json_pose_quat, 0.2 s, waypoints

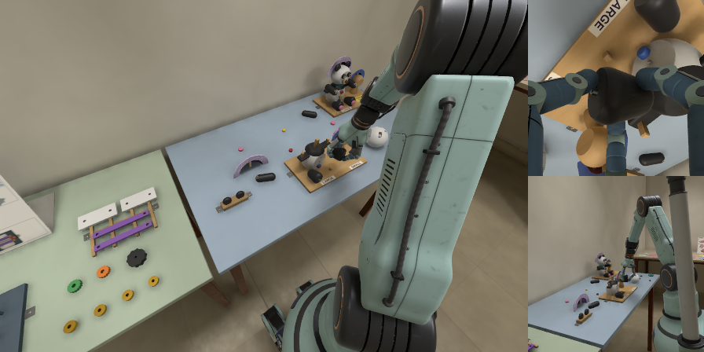R 353 -337 127, 16 5 -99, 95 25 17, 38, tips 0 -25 146, 24 14 146, -24 14 146. Base. Head -31 52. Camera 37 171 675, 53 -32 -79, -51 -86 0
{"arm": {"position": [0.353, -0.337, 0.127], "rotation": [0.050, 0.608, 0.789, 0.069], "gripper": 0.038, "thumb": [0.000, -0.025, 0.146], "index": [0.024, 0.014, 0.146], "middle": [-0.024, 0.014, 0.146]}, "base": [0.000, 0.000, 0.000], "head": [-0.540, 0.908]}

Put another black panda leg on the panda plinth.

{"arm": {"position": [0.357, -0.345, 0.088], "rotation": [0.064, 0.680, 0.727, 0.069], "gripper": 0.023, "thumb": [0.000, -0.016, 0.143], "index": [0.011, 0.007, 0.141], "middle": [-0.009, 0.007, 0.140]}, "head": [-0.539, 0.908]}
